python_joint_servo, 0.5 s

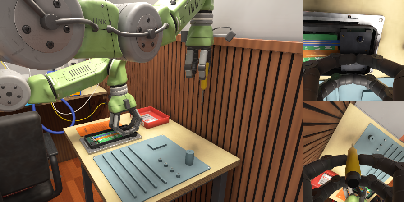R joints -12 36 36 46 105 165 -91, 627 -86 1061, 0 0 -100, -89 -46 0, 11, tips 19 -14 130, 18 13 131, -18 6 130, -18 -6 130. L joints -6 0 27 76 146 121 -41, 515 122 840, 8 -14 -99, 99 -11 10, 0, tips 18 10 130, 18 -4 130, -18 -5 131, -18 5 130. Torso joints 769. Base. Camera 116 -478 1218, 61 72 -34, 76 -65 0
right.servo_j([-0.202, 0.627, 0.628, 0.809, 1.828, 2.878, -1.588])
right.gripper.move(0.011)
right.move_thumb(0.019, -0.014, 0.130)
right.move_index(0.018, 0.013, 0.131)
right.move_middle(-0.018, 0.006, 0.130)
right.move_ring(-0.018, -0.006, 0.130)
left.servo_j([-0.097, -0.001, 0.470, 1.335, 2.554, 2.107, -0.715])
left.gripper.move(0.000)
left.move_thumb(0.018, 0.010, 0.130)
left.move_index(0.018, -0.004, 0.130)
left.move_middle(-0.018, -0.005, 0.131)
left.move_ring(-0.018, 0.005, 0.130)
torso.move(0.769)
base.move(0.000, 0.000, 0.000)

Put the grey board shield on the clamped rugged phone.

right.gripper.move(0.000)
right.move_thumb(0.018, -0.006, 0.126)
right.move_index(0.025, -0.001, 0.123)
right.move_middle(-0.018, -0.005, 0.122)
right.move_ring(-0.018, 0.006, 0.122)
left.servo_j([-0.095, 0.003, 0.467, 1.331, 2.559, 2.102, -0.714])
left.gripper.move(0.005)
left.move_thumb(0.018, 0.013, 0.130)
left.move_index(0.018, -0.008, 0.129)
left.move_middle(-0.018, -0.009, 0.131)
left.move_ring(-0.018, 0.008, 0.131)
